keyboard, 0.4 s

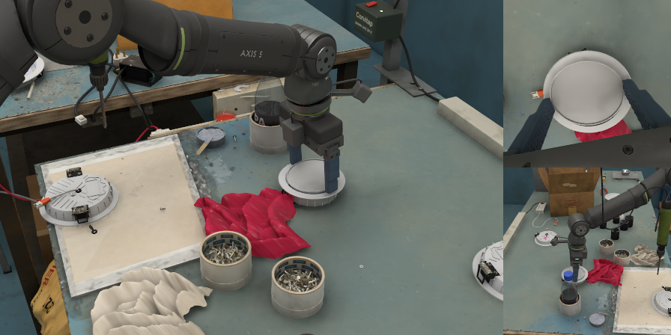R 95 597 847, 9 99 6, 54 0 -84, 89. Camera 640, -1 57 82, 100 1 0

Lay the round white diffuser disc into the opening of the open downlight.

> a3 f1 s1 x3
